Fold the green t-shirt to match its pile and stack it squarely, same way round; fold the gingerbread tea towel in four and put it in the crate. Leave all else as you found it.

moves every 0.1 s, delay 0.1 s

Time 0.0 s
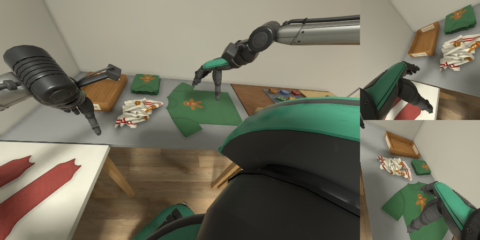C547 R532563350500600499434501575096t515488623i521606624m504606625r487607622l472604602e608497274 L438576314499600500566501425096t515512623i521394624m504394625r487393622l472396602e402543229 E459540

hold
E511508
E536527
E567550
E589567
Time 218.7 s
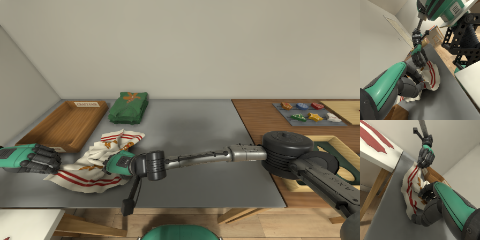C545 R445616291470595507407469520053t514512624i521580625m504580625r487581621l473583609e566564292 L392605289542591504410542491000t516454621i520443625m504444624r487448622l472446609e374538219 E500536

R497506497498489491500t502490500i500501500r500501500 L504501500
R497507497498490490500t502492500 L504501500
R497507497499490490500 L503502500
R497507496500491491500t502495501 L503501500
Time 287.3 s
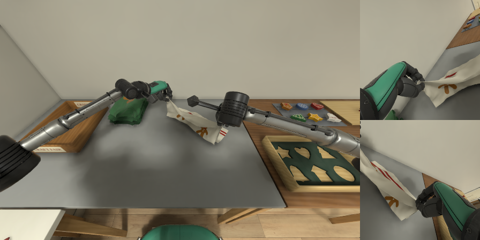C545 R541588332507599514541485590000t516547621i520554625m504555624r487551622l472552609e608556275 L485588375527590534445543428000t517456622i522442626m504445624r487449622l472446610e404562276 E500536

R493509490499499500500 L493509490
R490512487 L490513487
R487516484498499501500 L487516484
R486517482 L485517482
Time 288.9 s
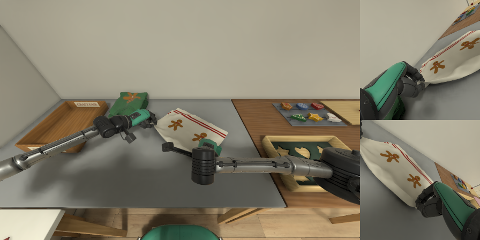C545 R522612307504600508539491591000t516547621i520554625m504555624r487551622l472552609e595571277 L465612350527590535446544428000t517456622i522442626m504445624r487449622l472446610e386564252 E500536

R498503497
hold
L500499500
hold
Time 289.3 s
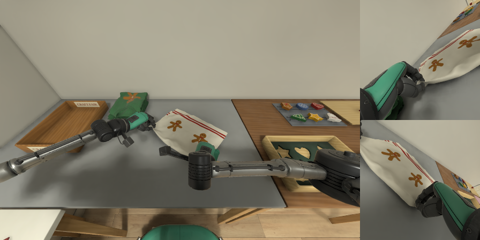C545 R521613306504600508539491592000t516547621i520554625m504555624r487551622l472552609e595571277 L464613348527590534446544428000t517456622i522442626m504445624r487449622l472446610e386564251 E500536

hold
R500500499 L499501499
R499502499500499500500 L498502498
R499503498499499500500 L497503497
R498504497499499501500 L497503496
R498505497499498501500 L496504495
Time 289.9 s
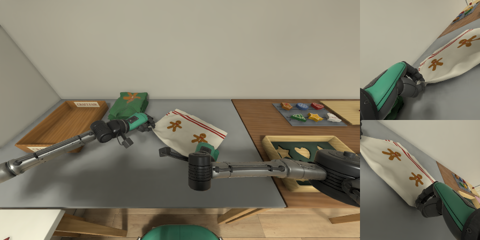C545 R521614305504600507539492592000t516547621i520554625m504555624r487551622l472552609e595572277 L464614348527590534446544428000t517456622i522442626m504445624r487449622l472446610e385563250 E500536

R498506497499498501500 L496504495
R498505497499498500500 L496505495
R498505497499498500500 L496504495
R498504498499498500500 L497503496
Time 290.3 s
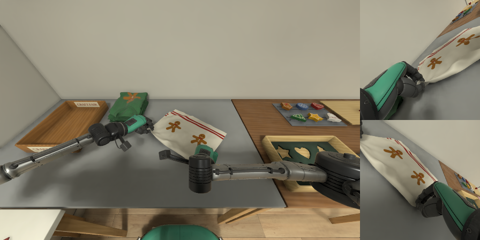C545 R520616304503600506536494593000t516547621i520554625m504555624r487551622l472552609e595573276 L462616346527590534446544428000t517456622i522442626m504445624r487449622l472446610e384563248 E500536

R499503498 L498502498
L499501499
hold
hold
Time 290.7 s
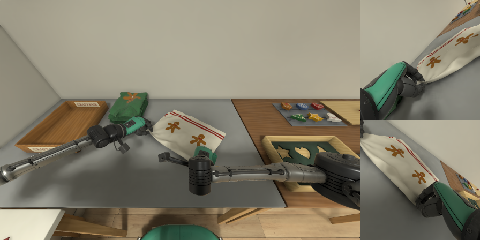C545 R519617303502600505535494594000t516547621i520554625m504555624r487551622l472552609e595573276 L461617345527590534446544428000t517456622i522442626m504445624r487449622l472446610e384563248 E500536

Rt502513494
R499499499t501507497i500493497m500498499r500502500l500502500
R499497499t500493501i500503499m500505500r500508500l500508500
R499495499t499489503i500503500m500504501l501506500
R501492500500499500500t499482503i500509501m500509501r500511500l500509500
R502489500500498500500t500490502i500505501m500504501r500505500l500506500
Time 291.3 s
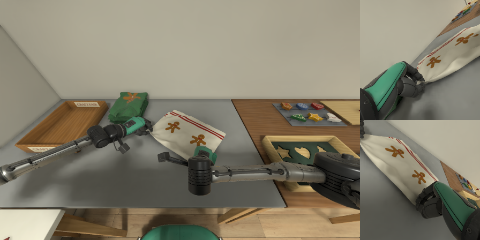C545 R519616303502600505535495594004t515539623i521557625m504559625r487558622l472559609e595572276 L461617345527590534446544428000t517456622i522442626m504445624r487449622l472446610e384563248 E500536

R504484501500496500500t500490500i500508500m500507500r500508500l500510500e507489502
R505480503500495500500t500498500i500502500m500502500r500502500l500504500e509486502
R505479504500494500500t500494500i500507500m500506500r500507500l500507500
R506482504500494500500t500497500i500503500m500503500r500503500l500503500
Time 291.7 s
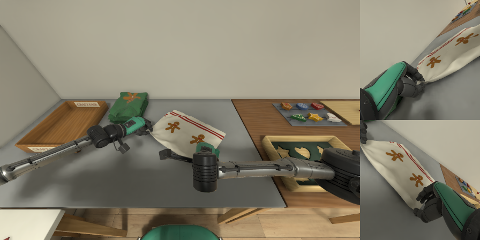C545 R521609304502600505529495596022t515528624i521565625m504565625r487565622l472568610e598568277 L461617345527590534446544428000t517456622i522442626m504445624r487449622l472446610e384563248 E500536

R507485505500492500500t500493500i500507500m500507500r500507500l500507500
R509487507500491500500t500497500i500502500m500502500r500502500l500502500
R512487510500489500500t500496500i500504500m500504500r500504500l500504500
R514488512500487500500t500497500
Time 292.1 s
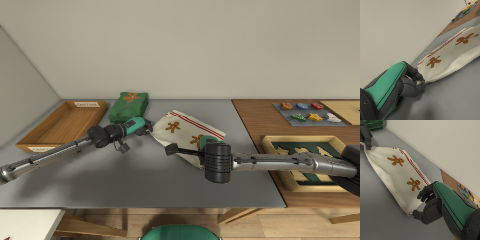C545 R524603306502600505517495598033t515523624i521571625m504571625r487571622l472573610e606562274 L461617345527590534446544428000t517456622i522442626m504445624r487449622l472446610e384563248 E500536

R516488515500485501500m500503500r500503500
R517489517500484501500t500498500i500502500l500502500
R518489518500483500500
R518489519500482500500t500498500m500501500r500501500
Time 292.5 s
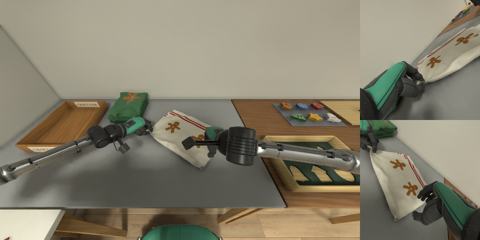C545 R530599313500600504495496600039t515520624i521574625m504574625r487574622l472576610e616554265 L461617345527590534446544428000t517456622i522442626m504445624r487449622l472446610e384563248 E500536

R518489519500482500500i500501500
R518490518501483501500i500501500m500501500r500502500l500501500
R518491517501485501500m500501500
R516492516501486501500t500499500i500501500m500502500l500502500
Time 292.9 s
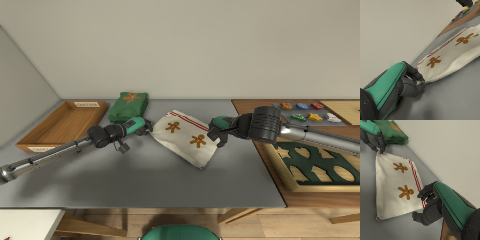C545 R538595321499600505470495595041t515519624i521575625m504575625r487576622l472577610e623548256 L461617345527590534446544428000t517456622i522442626m504445624r487449622l472446610e384563248 E500536

R513493514500488500500m500501500
R511495512500490500500t500498500i500501500m500501500r500501500
R508497508500492500500i500501500
R505498505501495500500
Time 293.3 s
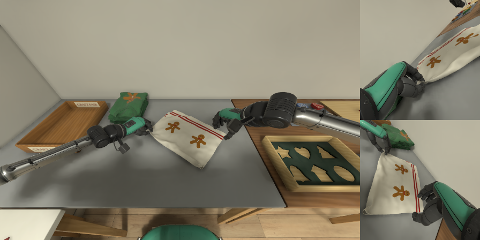C545 R543592327498600504455495589044t515517624i521576625m504576625r487577622l472579610e625545253 L461617345527590534446544428000t517456622i522442626m504445624r487449622l472446610e384563248 E500536

R503498503
hold
hold
hold
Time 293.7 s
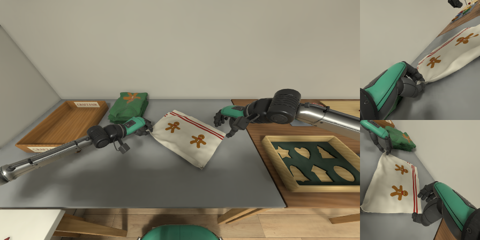C545 R544592328498600505452495588045t515517624i521576625m504577625r487577622l472579610e625545253 L461617345527590534446544428000t517456622i522442626m504445624r487449622l472446610e384563248 E500536

L501500500 B500500501
R500500499 L504500500500501500500 B500501503
L508500501 B500502506
L511500502500502500500 B500503509
L514500503500503500500 B501503511
